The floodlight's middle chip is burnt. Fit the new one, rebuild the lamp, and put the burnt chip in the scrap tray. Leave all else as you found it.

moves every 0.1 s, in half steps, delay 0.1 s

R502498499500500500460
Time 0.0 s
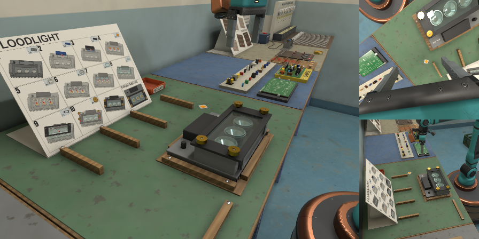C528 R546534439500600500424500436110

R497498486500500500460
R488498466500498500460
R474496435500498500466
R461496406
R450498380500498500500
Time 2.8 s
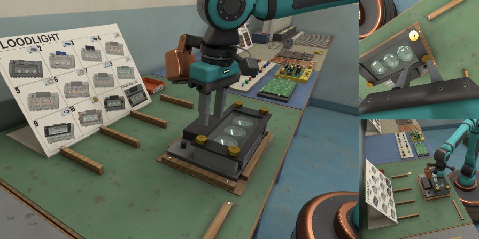C528 R517562370500600500428500431040

hold
R504496499
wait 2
R502498499500508500500
R499498496500544500500
R492500495500586500500
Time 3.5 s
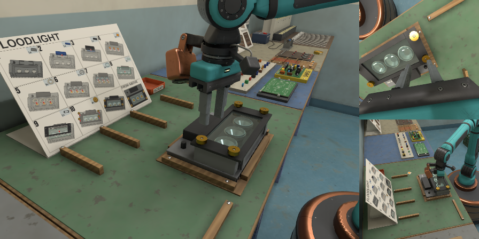C528 R517561370500600500427500432040

R486502490500618500500
R483508489500632500500
R483514489500636500500
R486522490500636500500
R491524493500636500500
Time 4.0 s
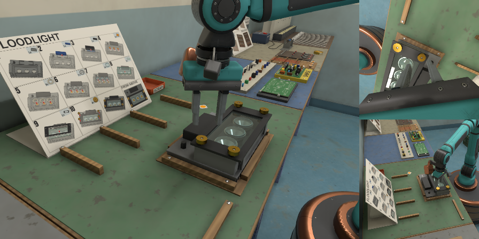C528 R514563368500600500400500502040

R496526495500630500500
R499532498500594500500
R502540499
R503540501500518500500
R503532501
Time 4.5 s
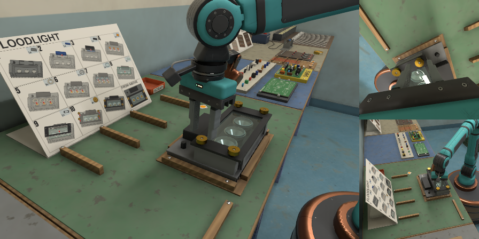C528 R512570367500600500431500572040

hold
R502506499
R502500499
hold
hold
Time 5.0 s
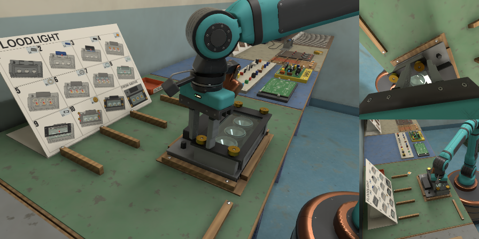C528 R512574367500600500432500573040

R502498499500494500460
R502498499500482500500
R502496499501444502500
R502496499501404502500
R502496499500374500500
R502496499500362500500
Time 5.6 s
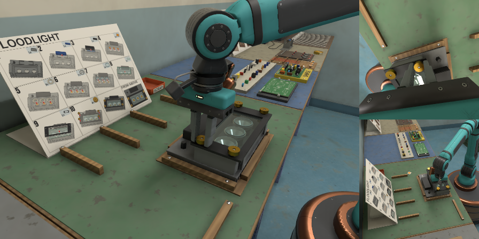C528 R512574367500600500415500553024

R502496499500358500500
R502496499500356500500
R502496499500356500500
R502496499500356500500
R502496499500356500500
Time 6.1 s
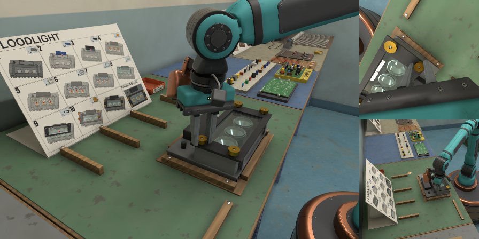C528 R512574367500600500410500456024

R502496499500356500500
R502496499500356500500
R502496499500356500500
R502496499500356500500
R502496499500356500500
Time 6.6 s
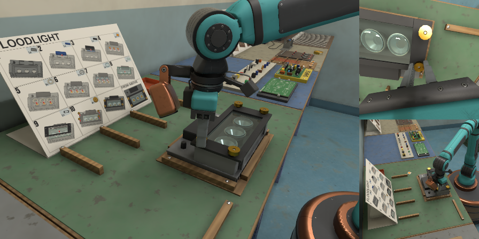C528 R512574367500600500503500400024

R502496499500358500500
R502496499500358500500
R502496499500356500500
R502496499500356500500
R502496499500356500500
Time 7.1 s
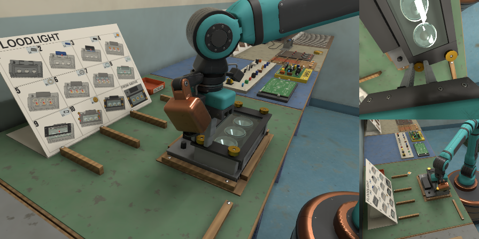C528 R512574367500600500582500443024

R502496499500356500500
R502496499500356500500
R502496499500356500500
R502496499500356500500
R504496499500356500500
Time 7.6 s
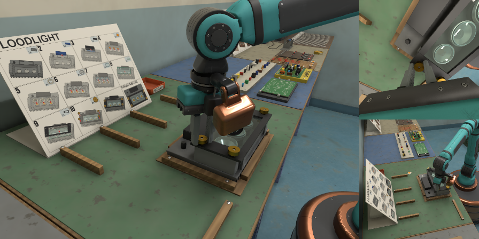C528 R512574367500600500591500542024

R504496499500358500500
R504496499500364500500
R502496499500402500500
hold
hold
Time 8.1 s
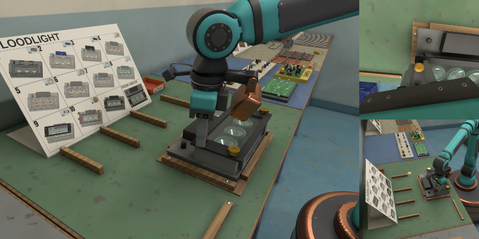C528 R512574367500600500517500599024

hold
hold
hold
R504496499500506500510
R504496499500518500508
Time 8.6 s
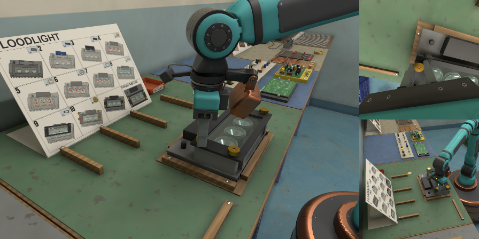C528 R512574367500600500509500600024

R502496499500556500500
R503498501500596500500
R503498501500626500500
R503498501500640500500
R502496499500644500500
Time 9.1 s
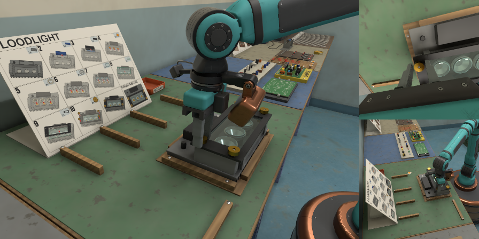C528 R512574367500600500560500580032

R502498499500644500500
R504498499500644500500
R504498501500644500500
R503496501500644500500
R502496499500644500500
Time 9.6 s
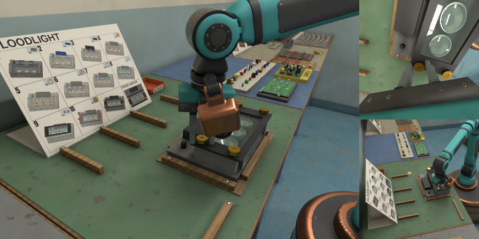C528 R512574367501600500598500478032

R502496499501644502500
R502498499501646502500
R504498499501646502500
R502498499500644500500
R502496499500644500500
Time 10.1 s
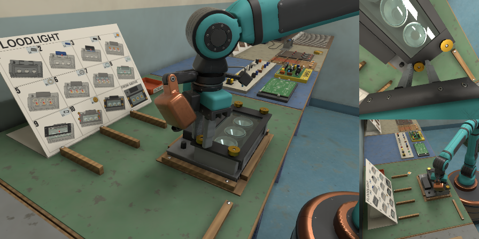C528 R512574367500600500539500408032

R503496501500644500500
R504496501501644502500
R504498501501644502500
R502498499500644500500
R502498499500644500500
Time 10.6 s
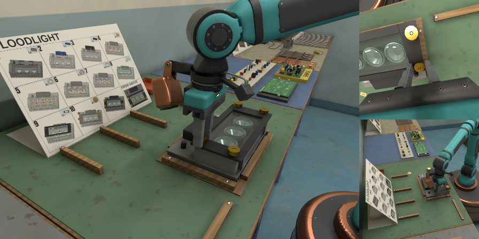C528 R512574367500600500432500426032

R502496499500644500500
R502496499500644500500
R502496499500644500500
R502498499500646500500
R502498499500646500500
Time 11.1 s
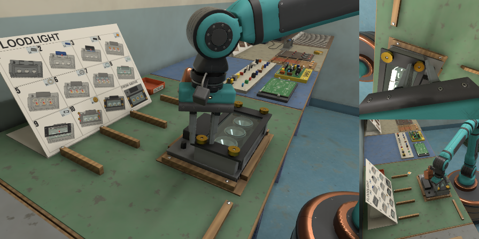C528 R512574367500600500402500521032

R504498499500644500500
R502496499499642498500
R503496501499610498500
R503496501500566500500
R503498501500528500500
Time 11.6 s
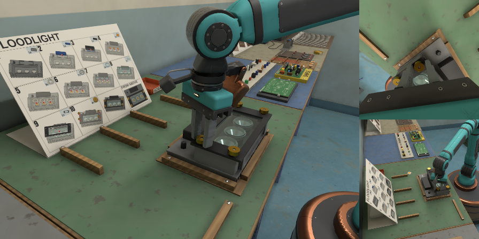C528 R512574367500600500451500587032

hold
R502498499
hold
R504496499500498500468
R504496499500492500500
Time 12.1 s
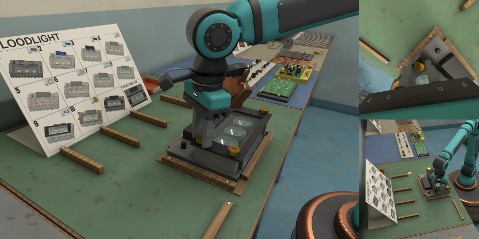C528 R512574367500600500458500591024

R502496499500474500500
R502496499500434500500
R502496499500396500500
R502496499500370500500
R502496499500360500500
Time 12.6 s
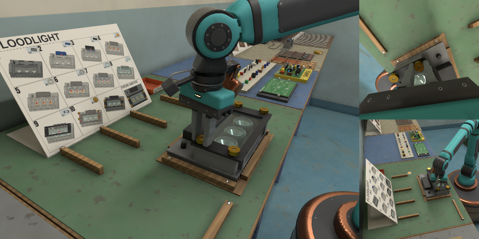C528 R512574367500600500426500567023

R502496499501356502500
R502496499499356503500
R502496499498356501500
R504496499498356501500
R504496499500356500500
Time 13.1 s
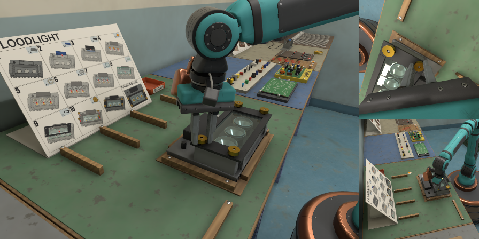C528 R512574367500600500405500470023

R504496499500356500500
R504496499500356500500
R504496499500356500500
R504496499500356500500
R504496499500356500500
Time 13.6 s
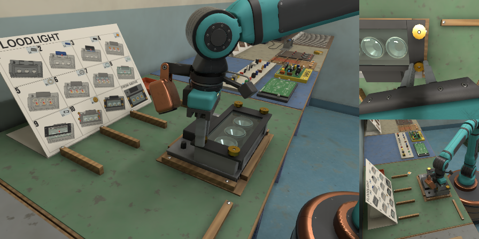C528 R512574367500600500478500403023

R504496499500354500500
R504496499500354500500
R504496499500356500500
R504496499500356500500
R504496501500356500500
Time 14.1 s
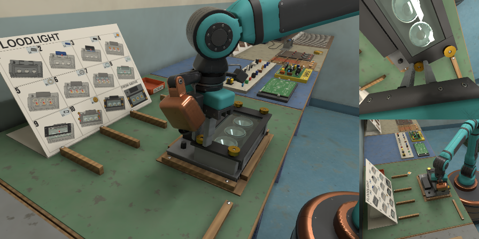C528 R512574367500600500573500432023

R503496501500356500500
R503496501500356500500
R502496499500356500500
R502496499500354500500
R502496499500354500500
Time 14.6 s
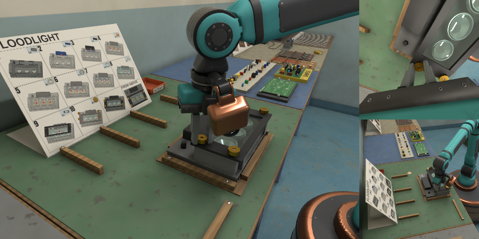C528 R512574367500600500592500539023

R502496499500356500500
R502496499500356500500
R502496499500360500500
R502496499500396500500
hold
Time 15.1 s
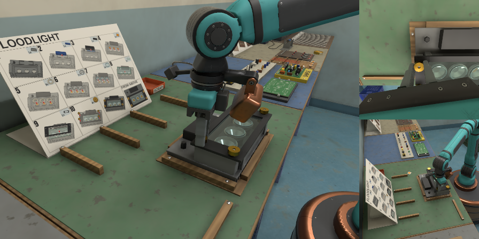C528 R512574367500600499518501598023

hold
hold
hold
hold
R502498499501506502510
R502498499501518502509
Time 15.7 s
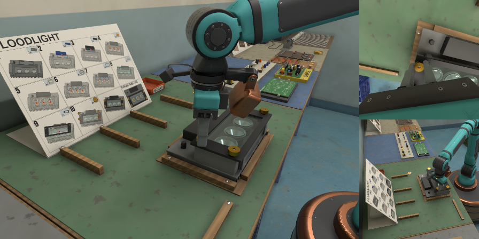C528 R512574367500600499509501600023

R502498499500556500500
R504496501500596500500
R503496501500628500500
R503496501500640500500
R502498499500644500500
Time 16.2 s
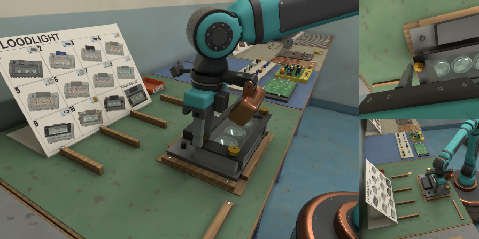C528 R512574367500600500560500580032

R502498499500644500500
R504498499500644500500
R504496501500644500500
R504496501500644500500
R502496499498644501500
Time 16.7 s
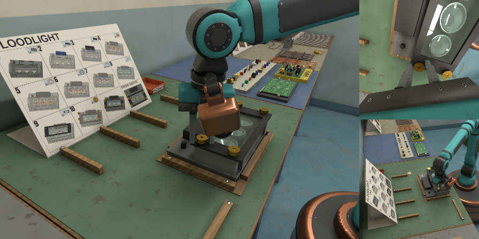C528 R512574367500600500598500478032

R502498499498644501500
R502498499501644502500
R502498499500644500500
R502496499500646500500
R502496499500646500500
